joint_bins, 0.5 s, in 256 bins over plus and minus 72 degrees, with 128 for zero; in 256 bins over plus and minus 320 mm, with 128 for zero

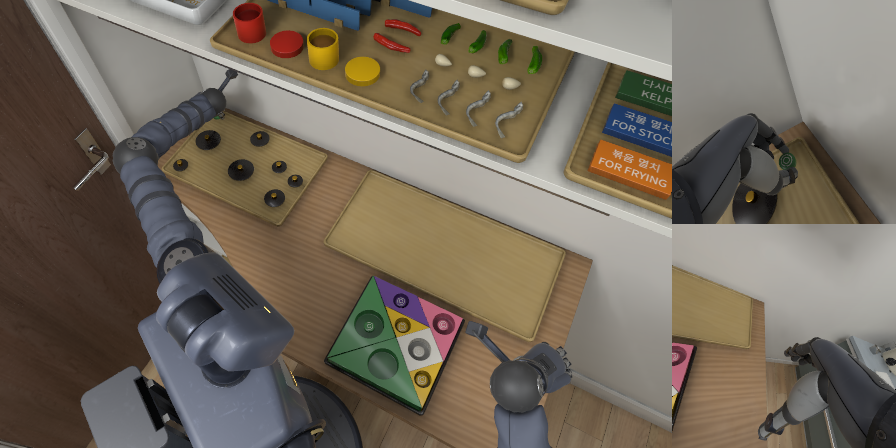R joints 84 65 -62 124 -110 90 -126, 492 -259 1077, 0 0 -100, 100 0 0, 96, tips 15 -12 123, 21 106 124, 4 106 125, -13 107 122, -28 104 102. L joints 104 91 -128 63 55 -54 111, 354 851 874, 29 15 -95, 38 -93 -3, 11, tips 15 -28 125, 15 -64 126, 7 -44 68, -10 -41 61, -22 -40 55. Torso joints 665. Base. Camera 91 -295 2043, 26 44 -86, 84 -55 -3

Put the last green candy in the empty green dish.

128 128 128 128 128 128 128 255 128 128 128 128 128 128 128 128 128 128 128 128 128 128 128 120 155 155 180 116 130 100 1 128 128 128 128 128 128 128 128 128 128 128 128 128 128 128 129 128 128 128
